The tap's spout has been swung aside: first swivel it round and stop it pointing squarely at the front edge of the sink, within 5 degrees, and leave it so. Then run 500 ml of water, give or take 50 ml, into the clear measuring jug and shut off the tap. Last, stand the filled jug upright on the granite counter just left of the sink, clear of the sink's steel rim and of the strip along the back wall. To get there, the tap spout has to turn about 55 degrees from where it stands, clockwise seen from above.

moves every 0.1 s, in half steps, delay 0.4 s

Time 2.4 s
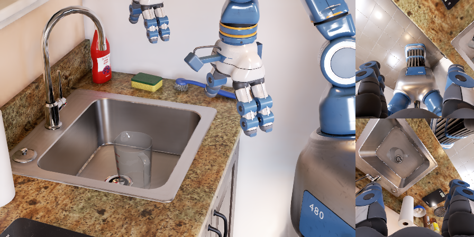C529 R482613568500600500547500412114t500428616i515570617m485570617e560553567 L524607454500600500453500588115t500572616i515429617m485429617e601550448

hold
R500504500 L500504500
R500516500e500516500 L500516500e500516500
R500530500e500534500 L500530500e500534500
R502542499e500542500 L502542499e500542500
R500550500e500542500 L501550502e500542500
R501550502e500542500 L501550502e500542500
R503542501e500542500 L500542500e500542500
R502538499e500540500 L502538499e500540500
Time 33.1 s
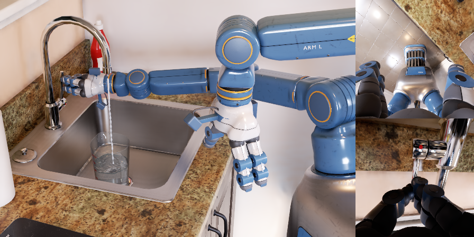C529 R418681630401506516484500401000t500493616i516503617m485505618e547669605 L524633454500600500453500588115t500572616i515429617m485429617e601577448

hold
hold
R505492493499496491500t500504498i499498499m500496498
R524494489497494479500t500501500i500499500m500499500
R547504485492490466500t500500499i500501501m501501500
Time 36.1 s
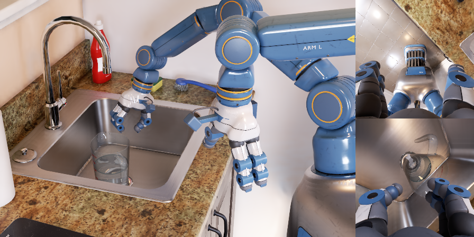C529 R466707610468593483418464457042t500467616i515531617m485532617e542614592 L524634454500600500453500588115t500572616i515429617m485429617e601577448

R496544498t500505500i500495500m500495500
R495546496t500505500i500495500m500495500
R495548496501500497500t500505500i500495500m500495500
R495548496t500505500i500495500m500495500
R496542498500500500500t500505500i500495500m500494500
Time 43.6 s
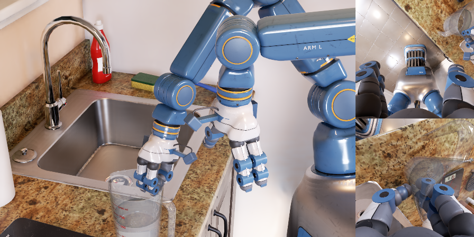C529 R488683502478593472441464428005t500484615i515512617m485511617e548584555 L524634454500600500453500588115t500572616i515429617m485429617e601577448

R504476502t500483501i500519500m500518500
R507456505t500490501i500515500
R508442507
R507436508
R503432517
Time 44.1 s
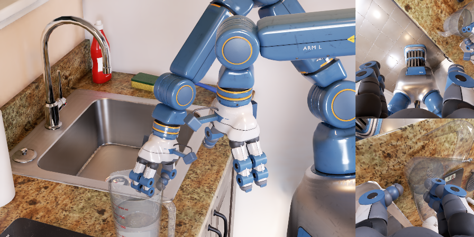C529 R488681502478593472441464428046t500463615i515531617m485532618e549584555 L524634454500600500453500588115t500572616i515429617m485429617e601577448

R502436531
R497450559
R493462580
R491472588
R489480585
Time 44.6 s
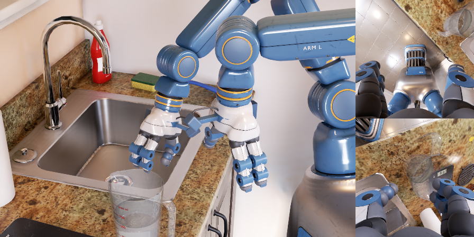C529 R489664507478593472441464428059t500458616i515540617m485540617e560578559 L524634454500600500453500588115t500572616i515429617m485429617e601577448

R492486567
R495490544
R497494523
hold
hold
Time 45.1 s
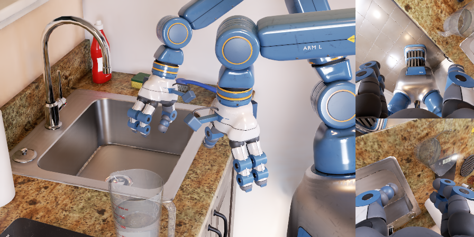C529 R487657528478593472441464428059t500458616i515540617m485540617e567576564 L524634454500600500453500588115t500572616i515429617m485429617e601577448

hold
hold
hold
hold
hold
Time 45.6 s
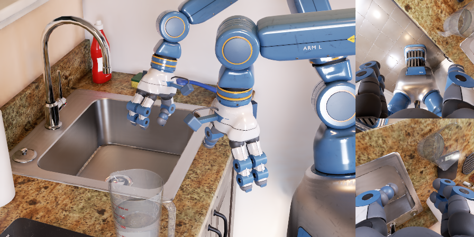C529 R486656531478593472441464428059t500458616i515540617m485540617e568576564 L524634454500600500453500588115t500572616i515429617m485429617e601577448

hold
hold
hold
hold
hold
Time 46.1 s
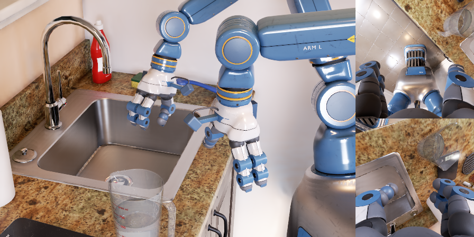C529 R486656531478593472441464428059t500458616i515540617m485540617e568576564 L524634454500600500453500588115t500572616i515429617m485429617e601577448

hold
hold
hold
hold
hold
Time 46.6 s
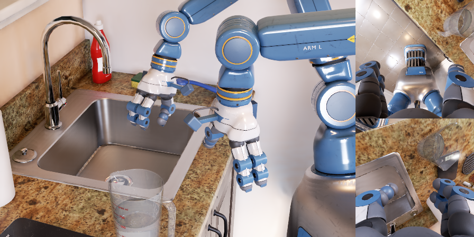C529 R486656531478593472441464428059t500458616i515540617m485540617e568576564 L524634454500600500453500588115t500572616i515429617m485429617e601577448

hold
hold
hold
hold
hold
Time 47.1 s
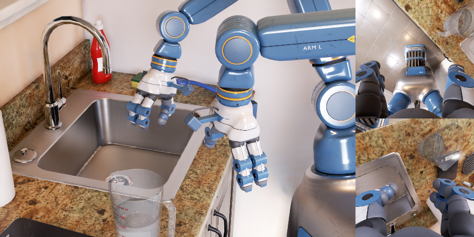C529 R486656531478593472441464428059t500458616i515540617m485540617e568576564 L524634454500600500453500588115t500572616i515429617m485429617e601577448

done
